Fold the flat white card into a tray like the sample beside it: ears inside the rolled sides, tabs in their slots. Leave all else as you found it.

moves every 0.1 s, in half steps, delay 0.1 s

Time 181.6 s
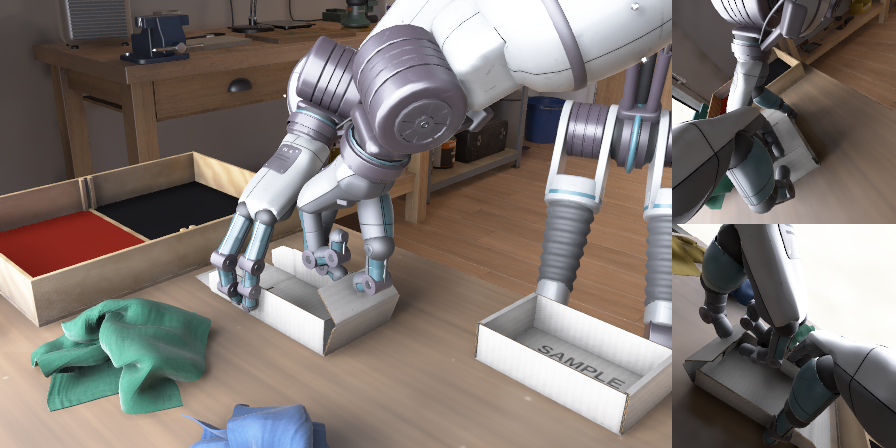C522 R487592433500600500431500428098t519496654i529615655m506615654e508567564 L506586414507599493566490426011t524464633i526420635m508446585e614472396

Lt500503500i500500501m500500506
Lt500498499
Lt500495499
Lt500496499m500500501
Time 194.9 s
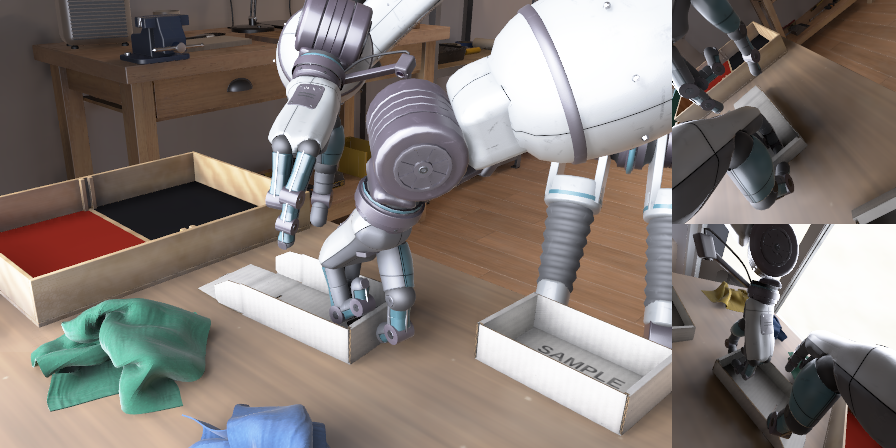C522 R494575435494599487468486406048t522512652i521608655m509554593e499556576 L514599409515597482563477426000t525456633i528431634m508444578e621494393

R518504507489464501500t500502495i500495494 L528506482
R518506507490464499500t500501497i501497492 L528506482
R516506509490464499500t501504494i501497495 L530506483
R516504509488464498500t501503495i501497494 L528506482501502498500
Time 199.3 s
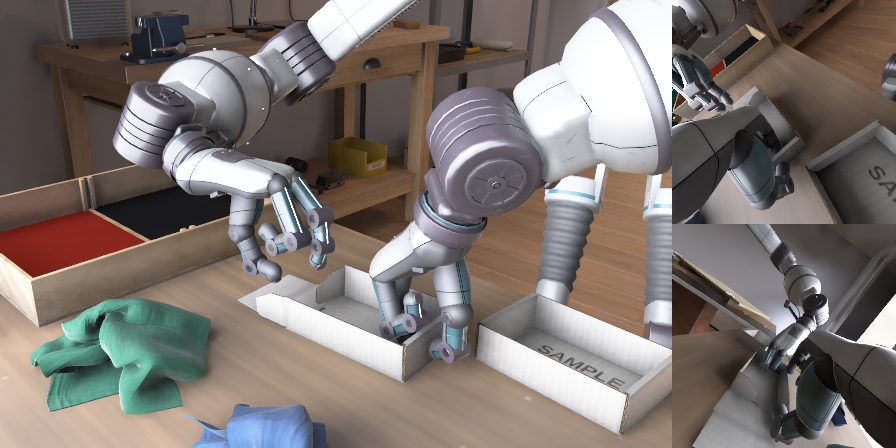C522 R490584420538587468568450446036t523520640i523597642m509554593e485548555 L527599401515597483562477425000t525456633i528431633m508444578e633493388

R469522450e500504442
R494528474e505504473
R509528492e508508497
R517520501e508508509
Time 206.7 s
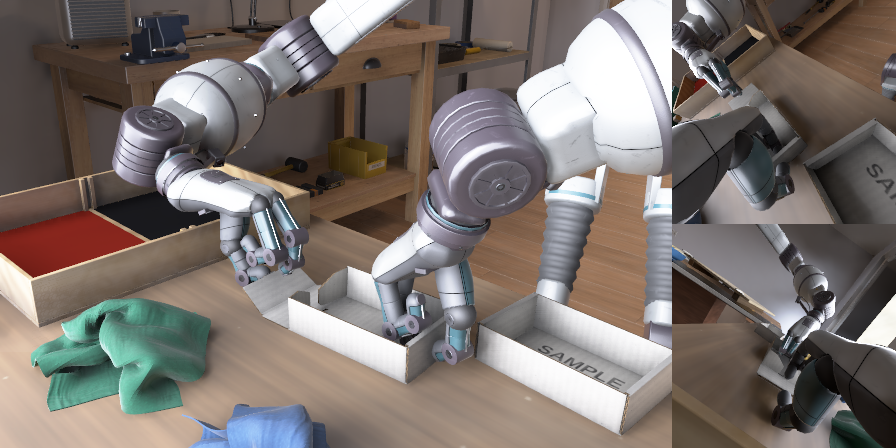C522 R485595436537587469568451445008t525537631i527579632m509554588e486546565 L528600401515597483562478425000t525457633i528432633m508444578e634493388

Rt499484502
Rt500488501
R498508499t500496501i500498500
R506510492i500499500
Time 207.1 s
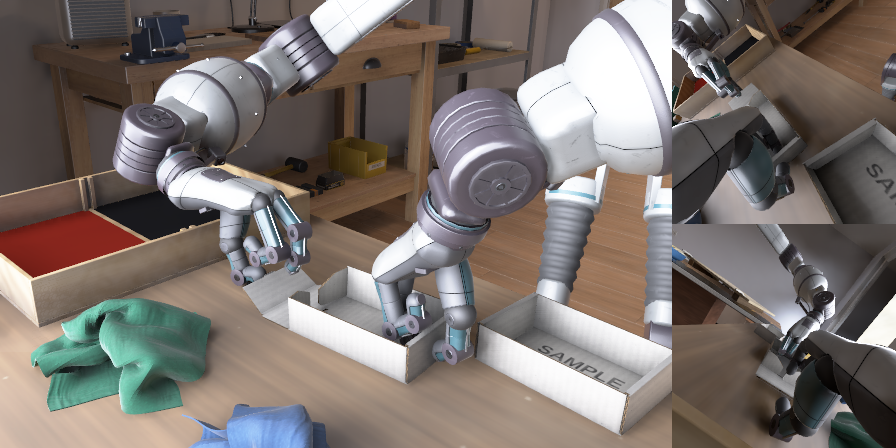C522 R485594436537587469568451445027t524525633i525591635m509555593e486546565 L528599401515597483562477425000t525457633i528432633m508444578e634493388

R513512488t500502500i500497500m500500499
R516514485500500500500t501507499i501495499m500499496
R516514485t501507499
Rt501510498i501492497m500500496
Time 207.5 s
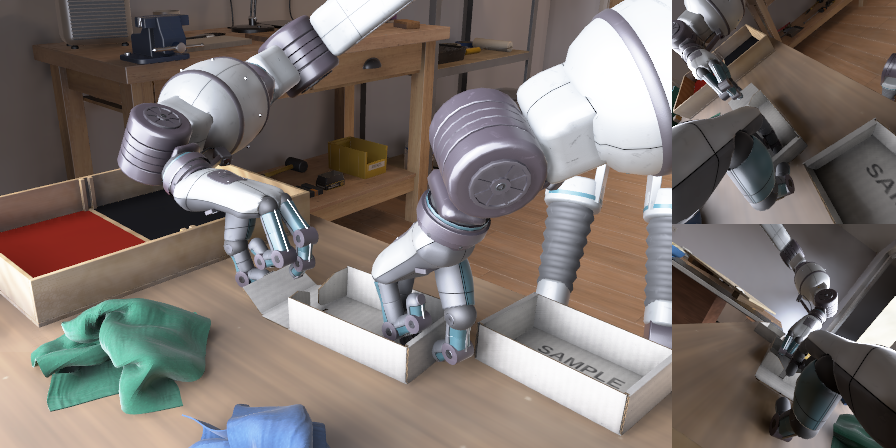C522 R488595434535588470569453444023t524527633i525586634m509554590e486546565 L528599401515597483562477425000t525457633i528432633m508444578e634493388

R505512494t501510498i501492498m500500496
Rt501509498i501493498m500500496
Rt501507499i501495499m500500496
Rt501506500i501496500m500500496
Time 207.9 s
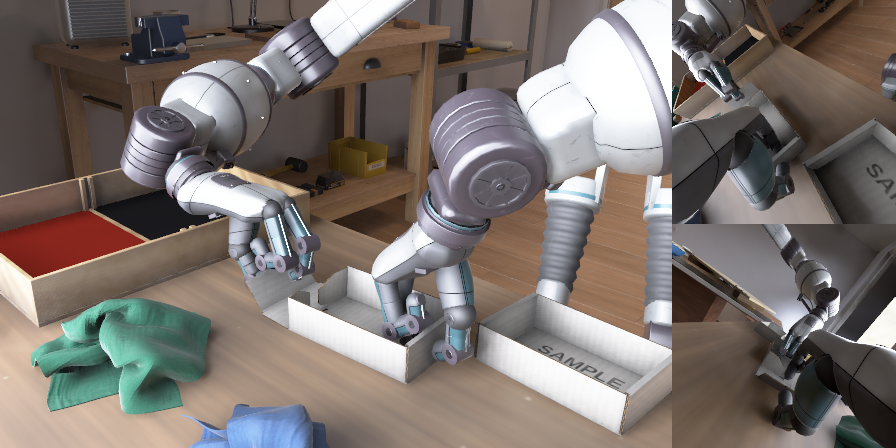C522 R488596433536588469569453444009t524536631i527578632m509554586e486547564 L528599401515597483562477425000t525457633i528432633m508444578e634493388

R501504496t500503501i500498501m500500496
R500502497t500503500i500497501m500500496
R498500499500500497500t500499500i500500501m500500497
Rt500501499i500499500m500501498
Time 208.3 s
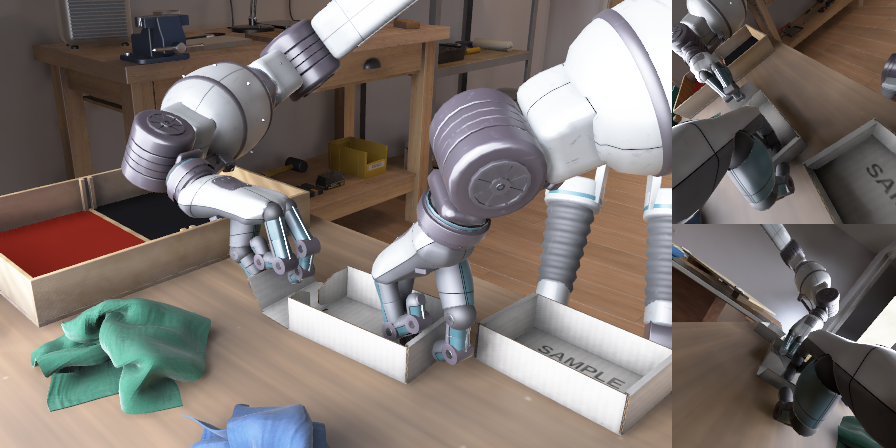C522 R489596433537588469568452445002t525542631i527574633m509554580e487547564 L528599401515597483562477425000t525457633i528432633m508444578e634493388

R497500500498500499500t500498500i500502500m500502498
R497500500498498499500t500502499i500498499m500502499
R496500499498496499500t500501500i500499500m500501499
R494502500500496500500t500503499i500498499
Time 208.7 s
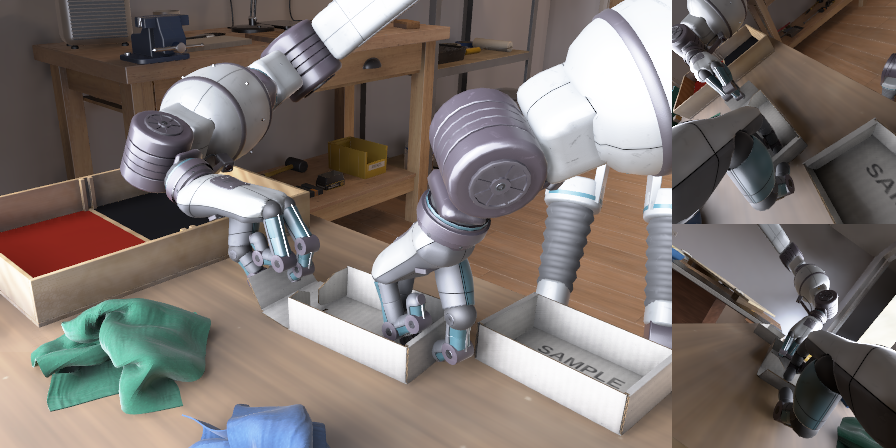C522 R489596433538587468568450446003t525541631i527574632m509556578e487548564 L528599401515597483562477425000t525457633i528432633m508444578e634493388

R494502500500496500500t500500501i500501500m500500499
R494502500500494500500t501507499i501494499
R494502500501494498500m500500501
R494502500t500507498i501493499m500500501
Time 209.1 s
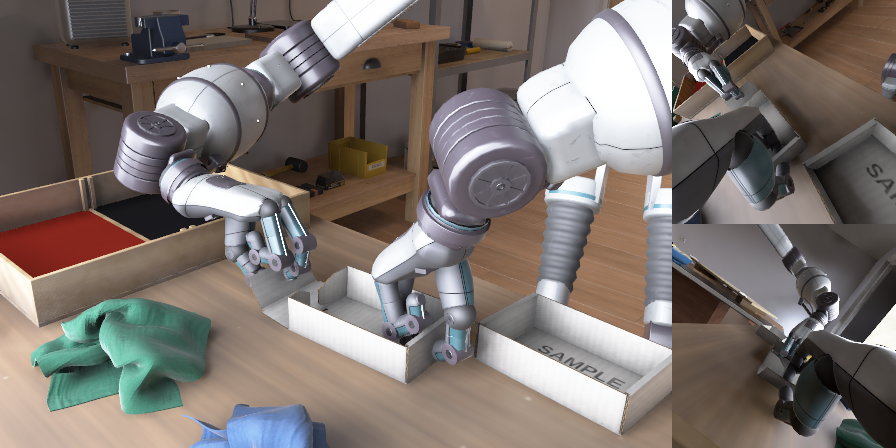C522 R488595434539587469570450449000t525545631i528570632m509556577e486548562 L528599401515597483562477425000t525457633i528432633m508444578e634493388

R498500499503500503500t500506498i501495499
R505488494508500512500i501495499
R509478492514500520500t500506499
R513472488516500521500t500506498i500494498
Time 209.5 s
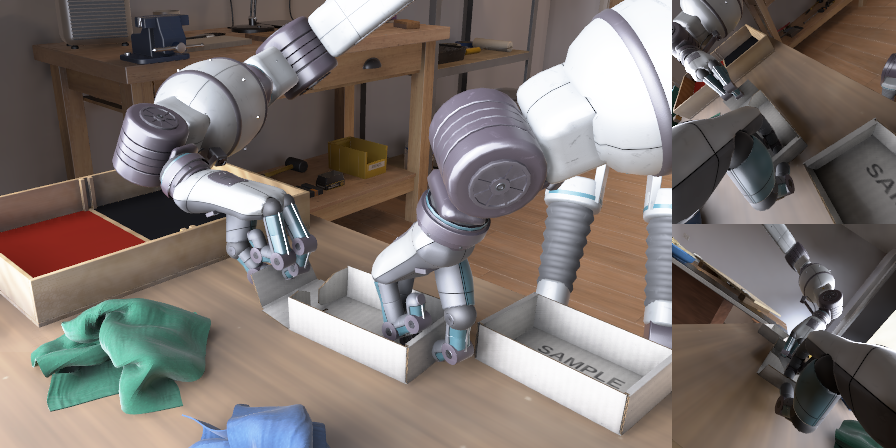C522 R488594433535590473573456447000t525548631i528567632m509556578e485546561 L528599401515597483562477425000t525457633i528432633m508444578e634493388

R514476486516500521500t500507498e470460492
R517478483514500520500i501493497e473464488
R520480483514500517500t501508497
R523484480514500517500
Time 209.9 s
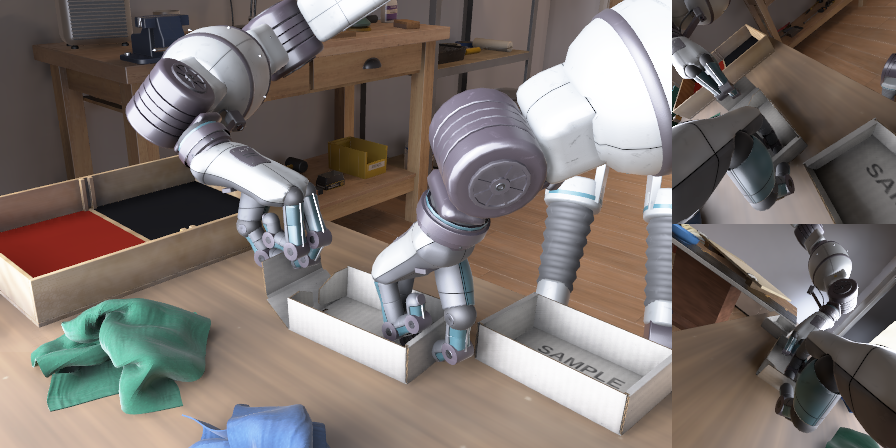C522 R491589431521596483578473443000t525548632i528567633m509556578e479538560 L528599401515597483562477425000t525457633i528432633m508444578e634493388

R524488478514500517500i501493497
R525492477514500517500
R525496477513500519500
R528500476513500519500
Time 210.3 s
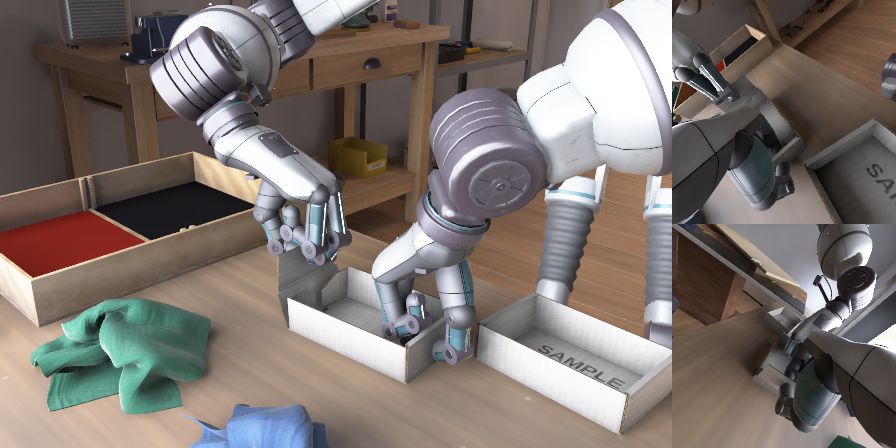C522 R495585427506600495580492441000t525548632i528566634m509556578e476534554 L528599401515597483562477425000t525457633i528432633m508444578e634493388

R528504476514500517500
R524508478511498512500
R520508483506498508500t501506497i501495497
R512508489t500503499i500498499
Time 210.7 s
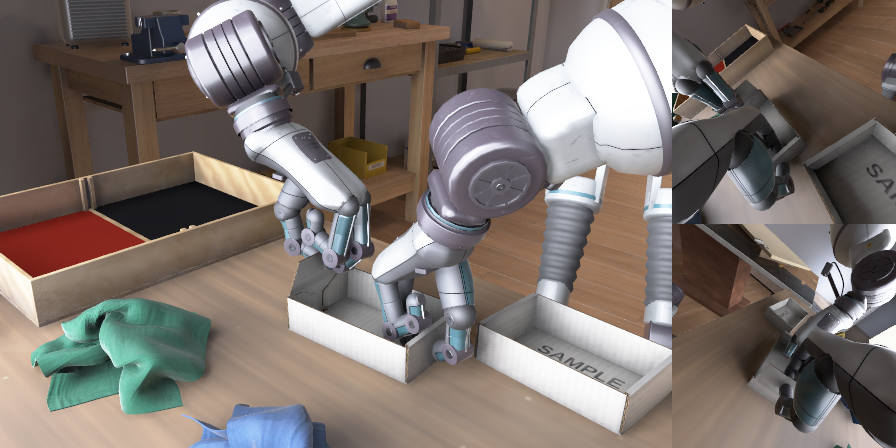C522 R500585424495600502580505441000t525547632i528567634m509556578e475534546 L528600401515597483562478425000t525457633i528432633m508444578e634493388

R506506492502500501500t500501500i500499499
Ri500499499
Rt500501499i500499498
Rt500500499i500500498
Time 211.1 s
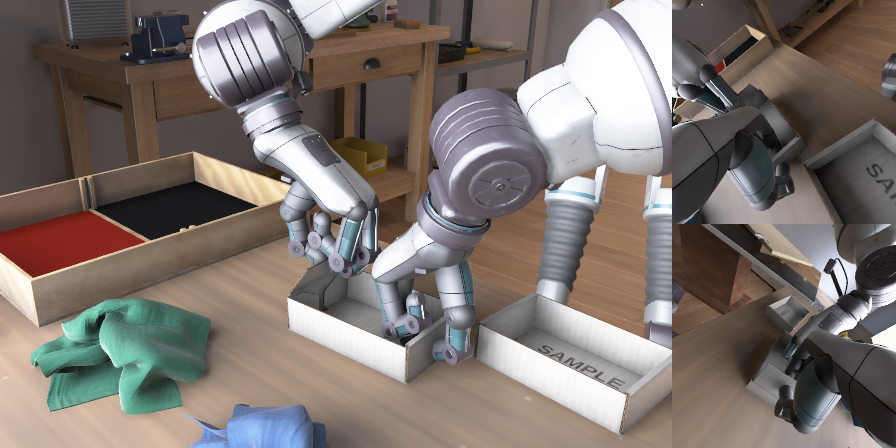C522 R501585423492600504580509441000t525545633i527569636m509556578e475535544 L528600401515597483562478425000t525457633i528432633m508444578e634493388

Rt500498499i500502498
Rt500494500i499508499m500499505
R498504499t499489502i498514500m500500507
Rt499488502i498510501m500500507
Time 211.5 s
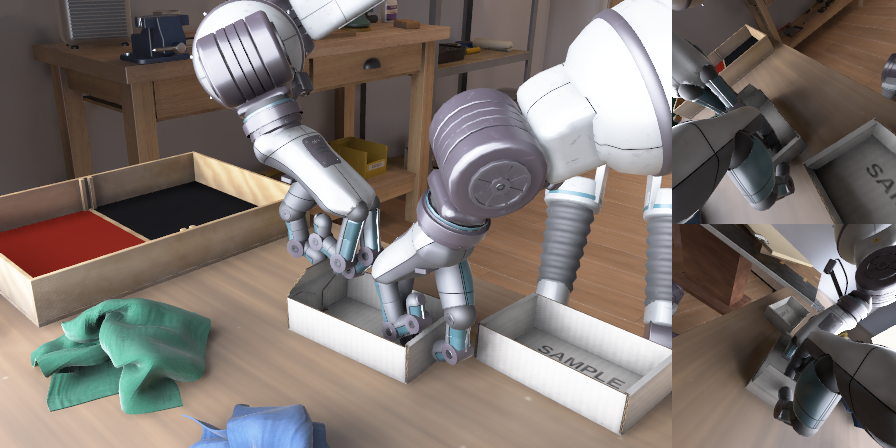C522 R501585423493600504580508441003t525541632i527574634m509555581e475535544 L528599401515597483562478425000t525457633i528432633m508444578e634493388

Rt499490501i499505501m500500507
Ri500500501m500499506
R498502499500500497500t500498499m500499506
R497502500498500496500t500500499
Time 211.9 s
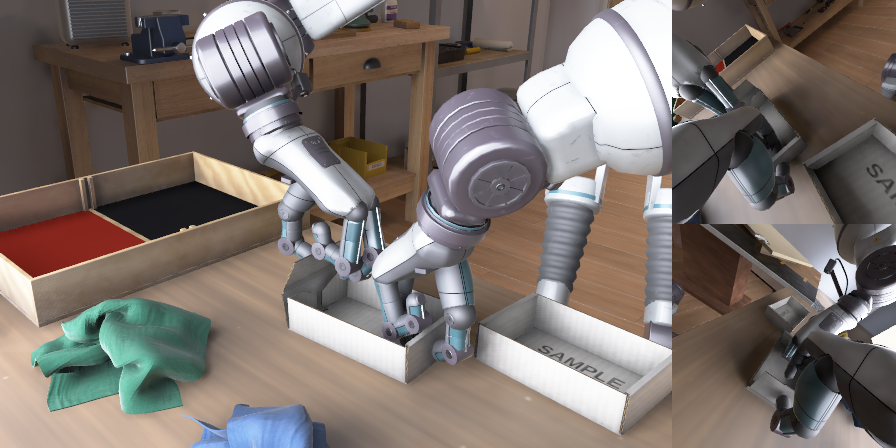C522 R501586423493600504580508441019t524529634i526581635m509555590e475535544 L528599401515597483562477425000t525457633i528432633m508444578e634493388

R492502503494500492500t500503498
R482498511489506485500t500504498
R475494520484510479500t500504500
R468488525481506476500t500503501
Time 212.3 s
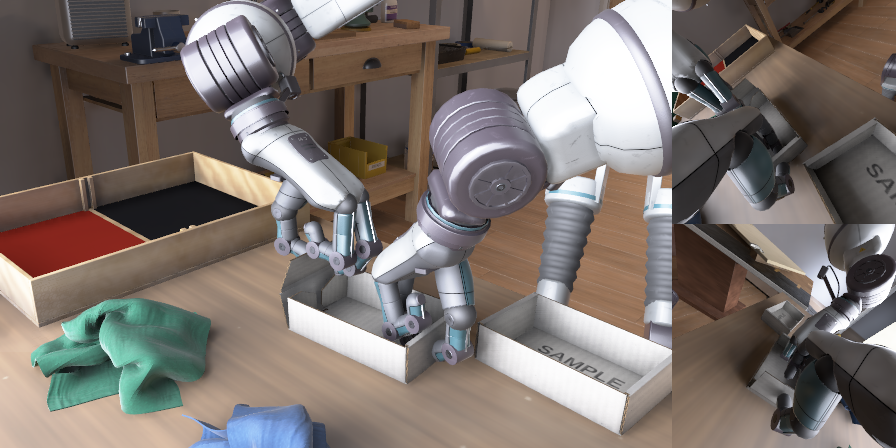C522 R500585424499600500580500439016t524531632i526581635m509555592e476535548 L528600401515597483562478425000t525457633i528432633m508444577e634493388

R463484529480502475500
R461490527478500473500
R461498527479500472500
R463504529479500472500t500501500
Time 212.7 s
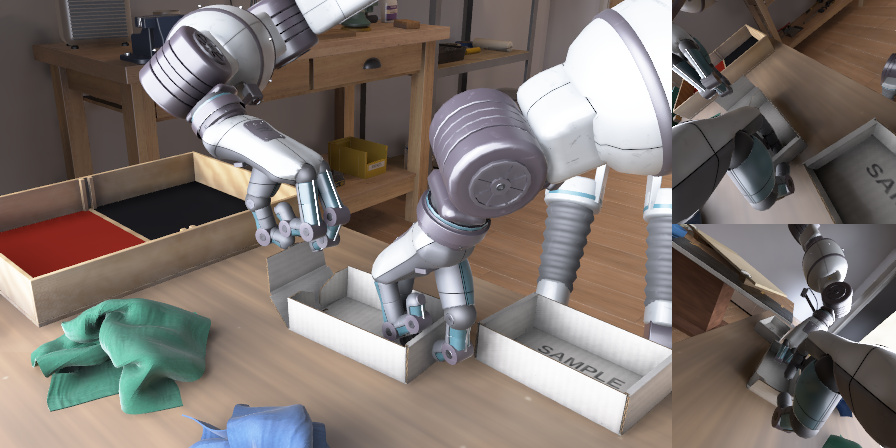C522 R494582429517597484576477439014t524534633i526581635m509555592e477534560 L528600401515597483562478425000t525457633i528432633m508444578e634493388

R463506529480500475500e521522531
R461516530483500477500t500501500e520524523
R461524527484500481500e521528513
R470536519489498485500e521530503
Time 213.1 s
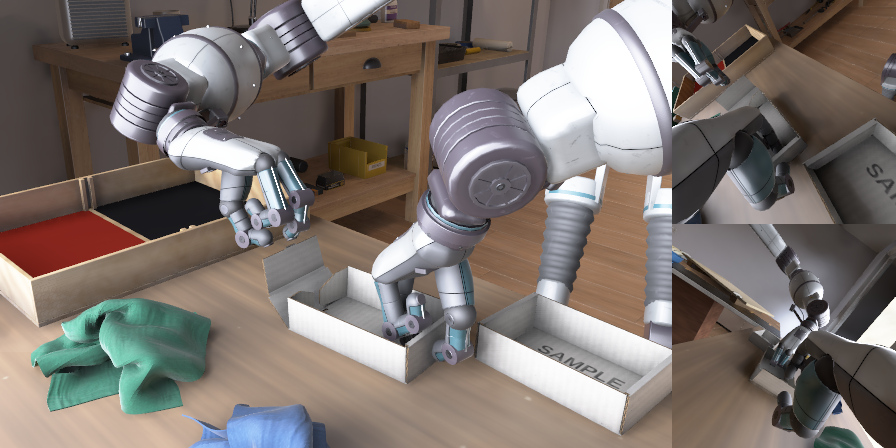C522 R485583436536588469568452445012t524535633i526581635m509555592e481539567 L528600401515597483562478425000t525457633i528432633m508444577e634493388

R481542513493498489500e520526496
R489546507497500495500
R493542502498500496500
R497526500
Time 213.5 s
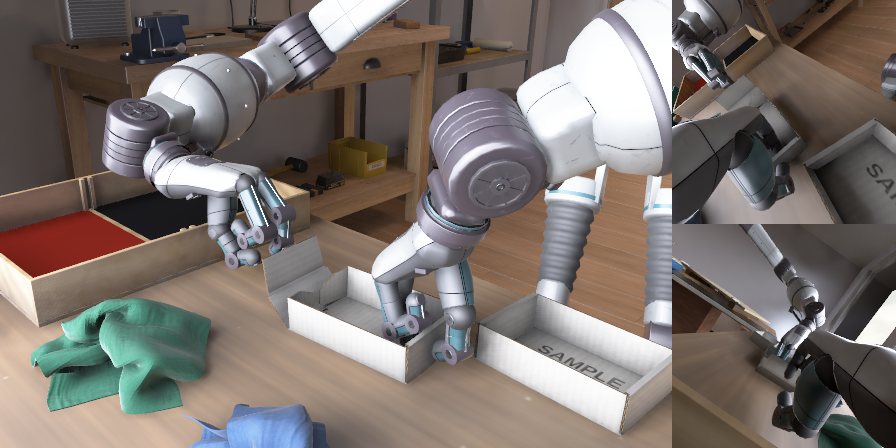C522 R482590438542584465565445448012t524535633i526581635m509555592e485544567 L528600401515597483562477425000t525457633i528432633m508444578e634493388

R498510499
hold
L502518501498500499500
hold
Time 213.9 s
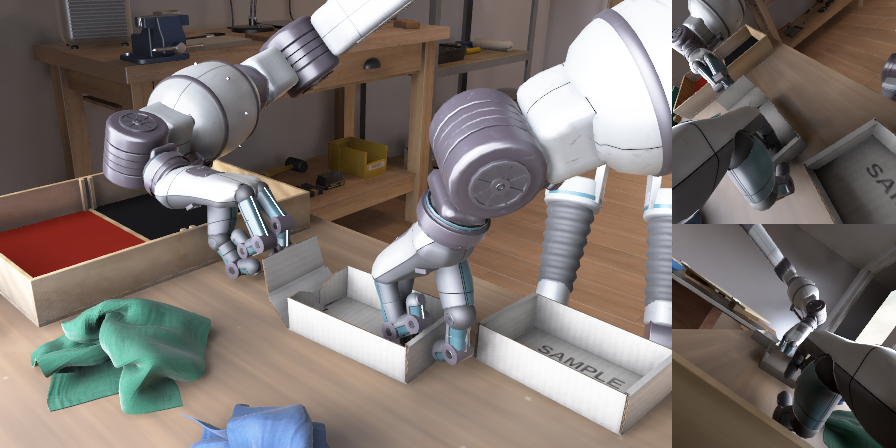C522 R482593438543583464565444448012t524535633i526581635m509555592e486546566 L528600401515597483562478425000t525457633i528432633m508444578e634493388

hold
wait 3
R496502499
hold
hold
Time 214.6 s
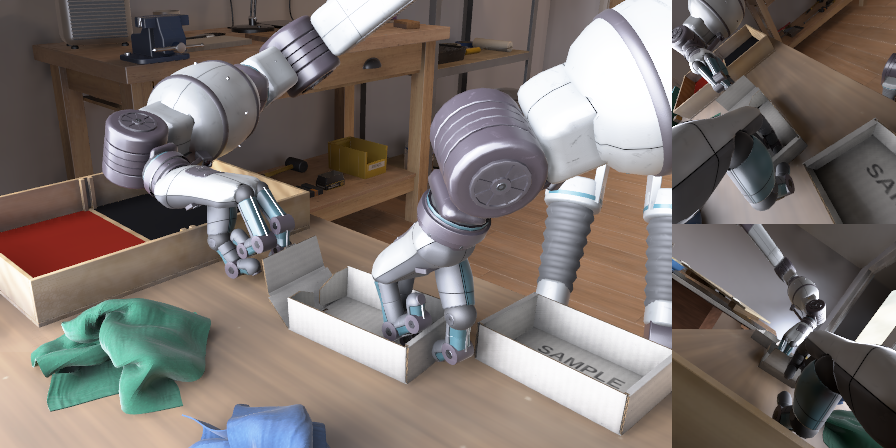C522 R482593438543583465565444448012t524535633i526581635m509555592e486546566 L528600401514597483562478425000t525457633i528432633m508444578e634493388

R500504497
R508510491
R516514485498500499500
R523512480497500497500
R524506478
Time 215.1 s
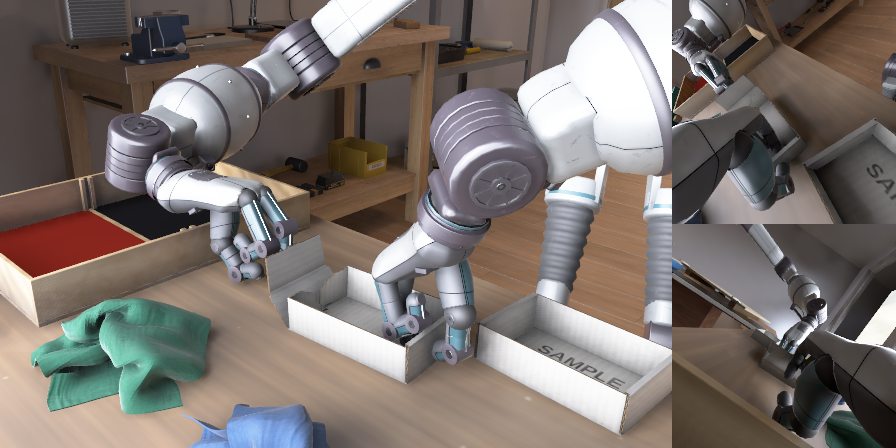C522 R484594437543583464564444448012t524535633i526581635m509555592e487548565 L528600401514597483562478425000t525457633i528432633m508444578e634493388

R525498477498500499500
R525494477498500496500
R525488477497500495500
R525488477495500496500e504506493
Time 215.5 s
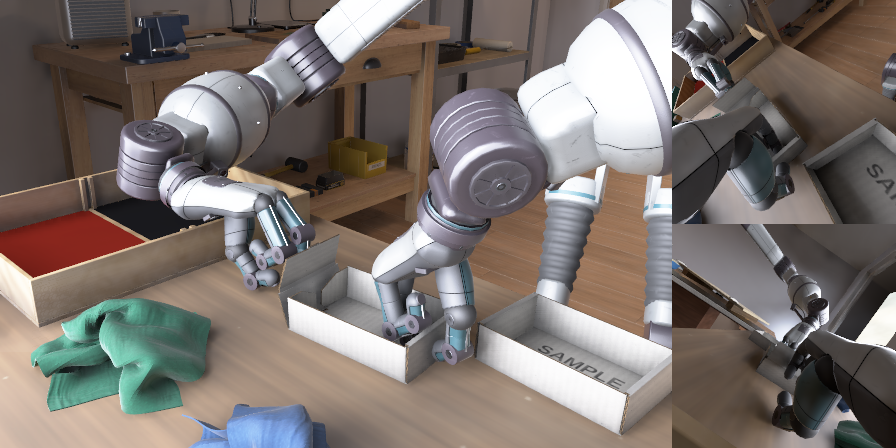C522 R489593432545582463564442449012t524535633i526581635m509555592e489550563 L528600401514597483562478425000t525457633i528432633m508444578e634493388

R525490477495500496500
R526494475
R528496476
R528498476
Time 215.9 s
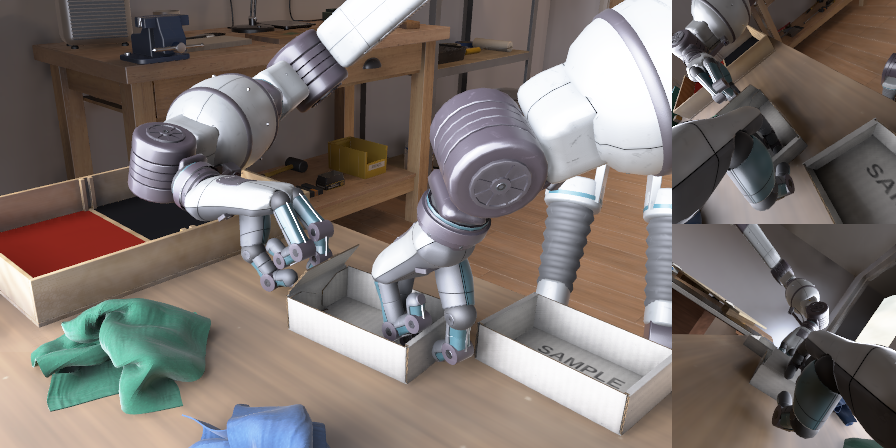C522 R495591428547579461562439451012t524535633i526581635m509555592e490552561 L528600401514597483562478425000t525457633i528432633m508444578e634493388

R527506478
R524512478502500501500i499504502
R514512483508502509500
R509512489517502520500
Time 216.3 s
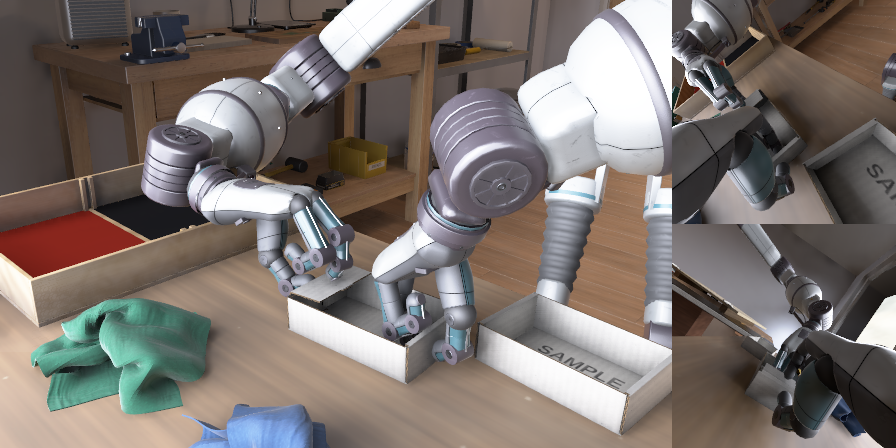C522 R501591423547580461562440450013t524534633i526581635m509555592e491554558 L528600401514597483562478425000t525457633i528432633m508444577e634493388

R511514491522500527500e463458494
R509516492524500528500t500502500i500498500
R506516492524500528500t500504499i500496499m500500498
R504518495524500528500m500499496
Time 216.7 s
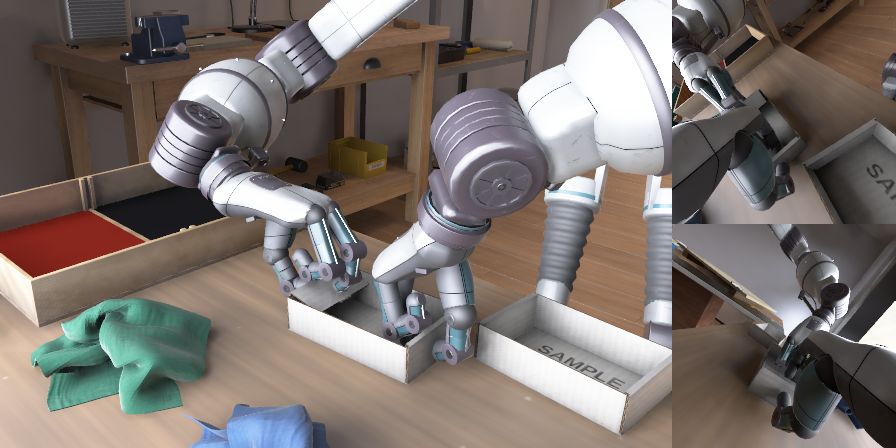C522 R501593423531591473571459443014t524534634i526583636m509555592e484546557 L528600401514597483562478425000t525457633i528433633m508444577e634493388

R497516500524500528500
R495516503520500525500i500499499m500500496
R495512503513500516500t500505498i500498499m500500496
Rt500503499i500499500m500500496
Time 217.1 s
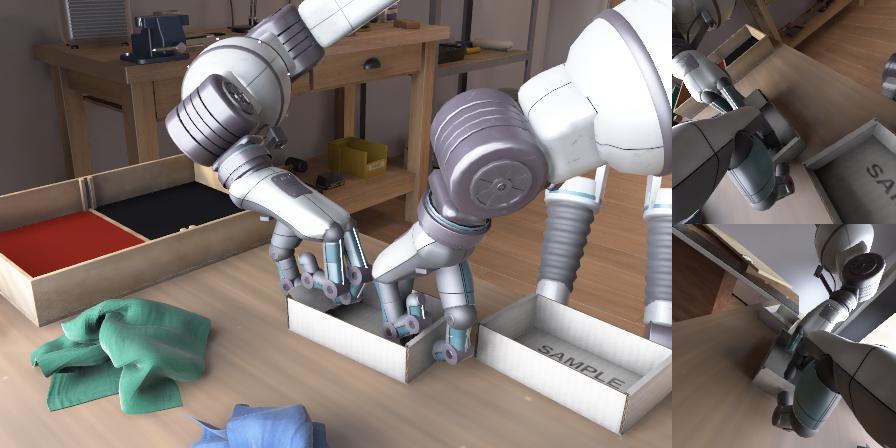C522 R500596423512599489577483438011t524536633i526579634m509554588e479540553 L528600401514597483562478425000t525457633i528432633m508444577e634493388

Rm500500496
Rt501501500i500500501
Ri500501500m500499499
Rt501499500i500501500m500499501
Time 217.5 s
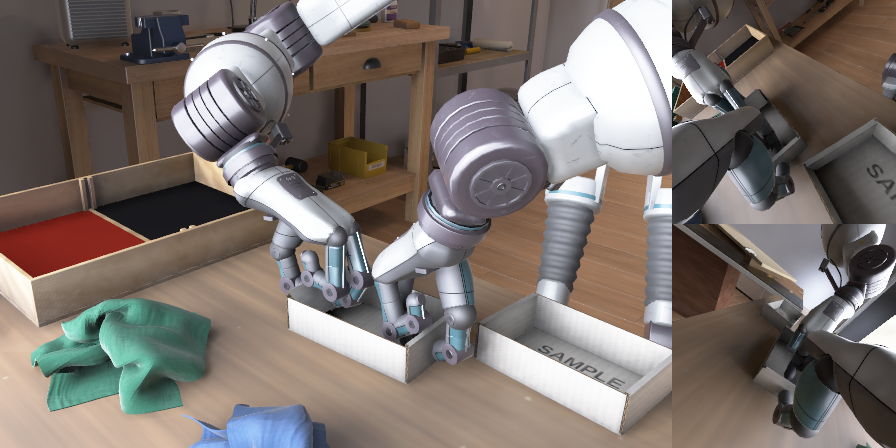C522 R500596423509599491577487438010t524537632i526579634m509556584e478539552 L528600401514597483562478425000t525457633i528432633m508444577e634493388

Rm500499503
Rt500499501m500499504
Rm500499505
R497508500504498501500t500502500i500498500
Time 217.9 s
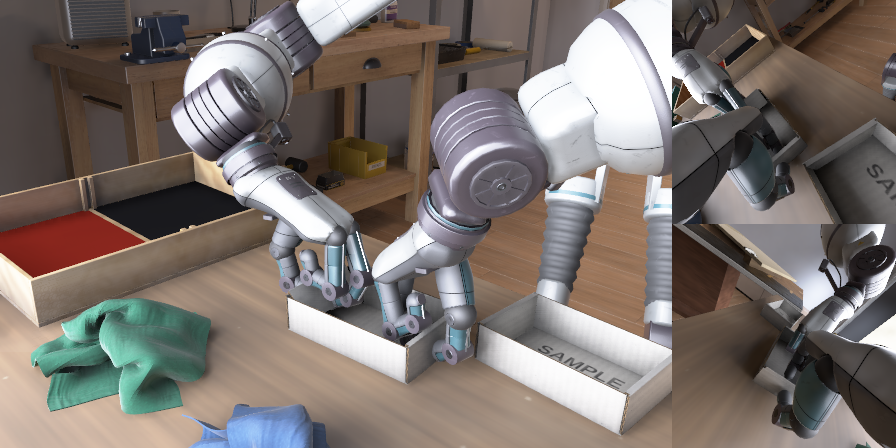C522 R500596424509599491577487438011t525536632i526581635m509555584e478539553 L528600401514597483562478425000t525457633i528432633m508444577e634493388

R497510500508496506500t500503499i500497499m500500502
R497510500511494512500
R496510502512494513500t500503499
R496508502512494513500i501497499
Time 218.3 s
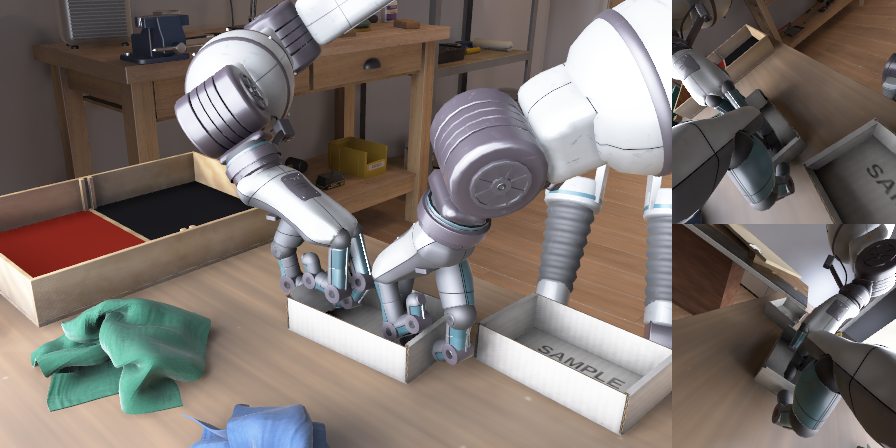C522 R500596424504600495579494439009t525537633i526579634m509555586e478538550 L528600401514597483562478425000t525457633i528432633m508444577e634493388

R496508502511494512500t500503499
R494508500509496511500t500503499i501496499m500499500
R494506500505498507500t500504499i500496499
R494506500503500503500t500504499i500495499m500500499
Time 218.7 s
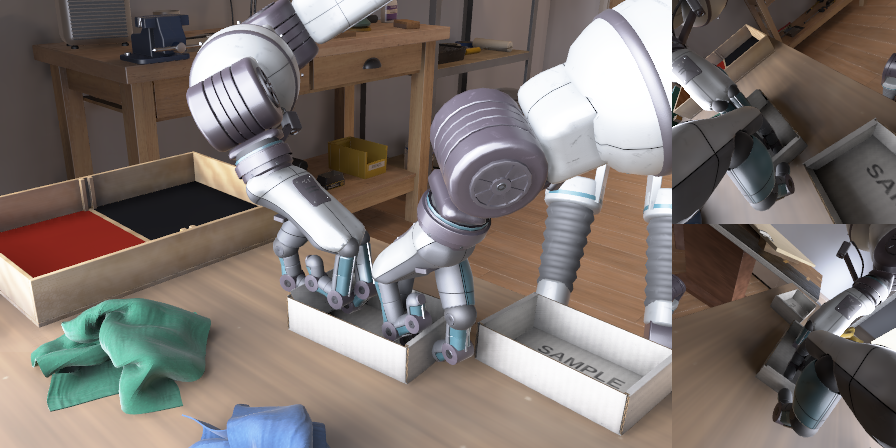C522 R500597424496600502581504442007t525539632i527578634m509555586e477537546 L528600401514597483562478425000t525457633i528432633m508444577e634493388

Rt500505499
Rt500506499i501495499m500500498
Rt501507498i501495498
Rt501507498i501494498
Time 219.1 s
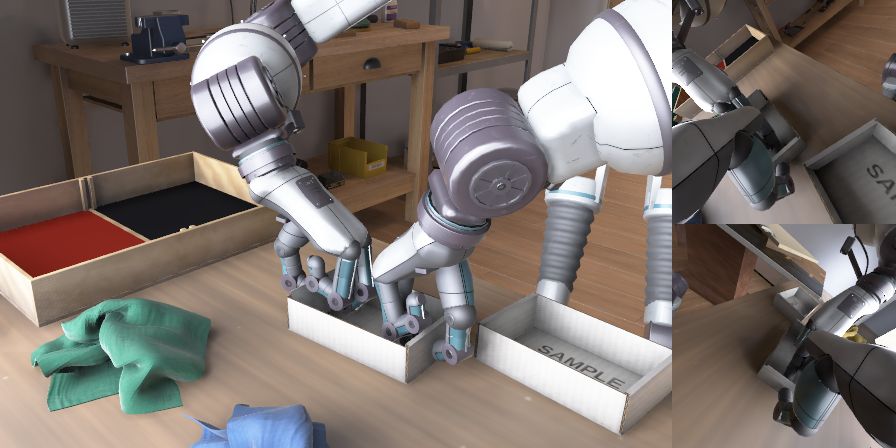C522 R500597424493600504582508443004t525541632i527575634m509555585e477537545 L528600401514597483562478425000t525457633i528432633m508444577e634493388

Rt501508497i501493497m500499498
R496508502500500500500t500509497
R496512502502500501500t500510497i501493498m500500498
R495516503503500503500
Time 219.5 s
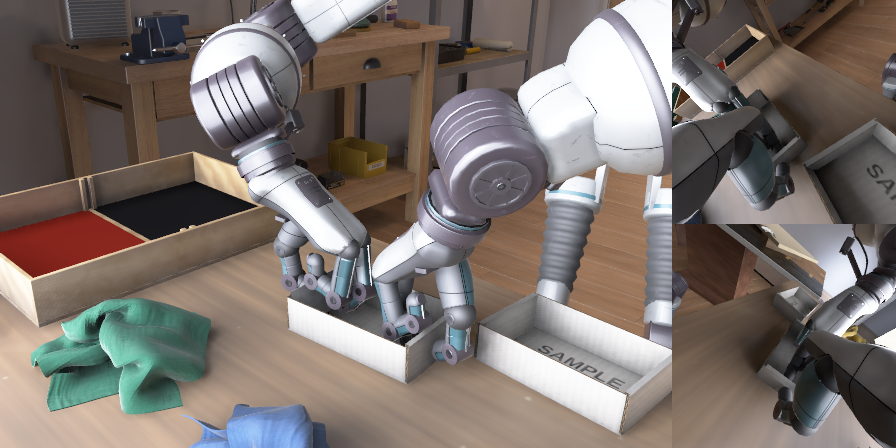C522 R499597424493600504581508443002t525542632i527573633m509555583e476537545 L528600401514597483562478425000t525457633i528432633m508444577e634493388

R493520502505500504500t501511496i501493497
R493524502505500504500i501493497m500499499
R493528502503500503500t501511496m500499499
Ri502492497m500498499
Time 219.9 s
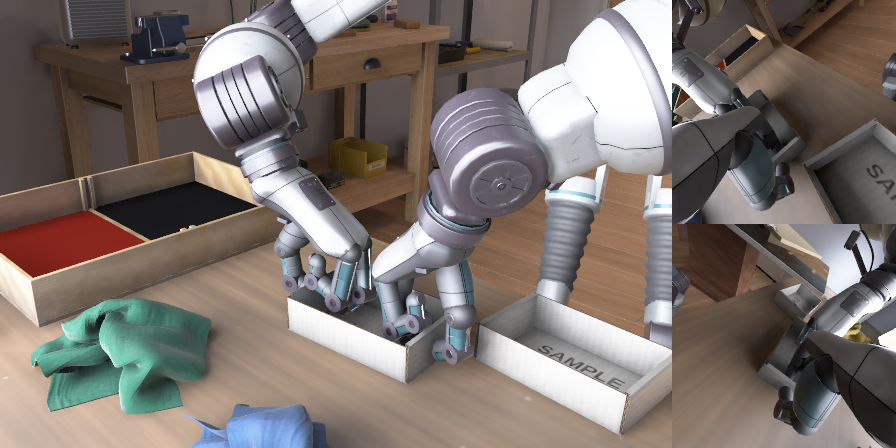C522 R499597424490599505581511443001t525543631i527571633m508557581e476537544 L528600401514597483562478425000t525457633i528432633m508444578e634493388

R495526503i501493497
R495524503501502498500t500512496m500498499
Rt501512496
hold
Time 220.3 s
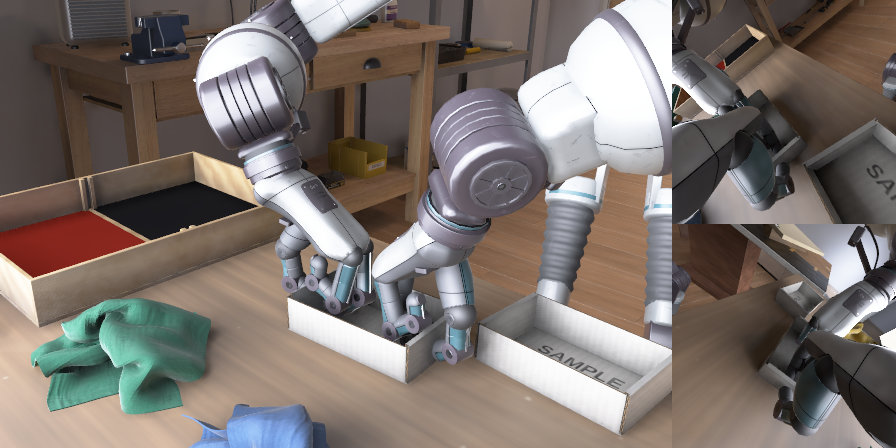C522 R499598424488599506581513443000t525543631i528569632m508558580e476537543 L528600401514597483562478425000t525457633i528432633m508444578e634493388

hold
R495522503501500498500t501510497i501496498
R495522503503500500500t500508498i500498499
R495524503t500506499i500500501
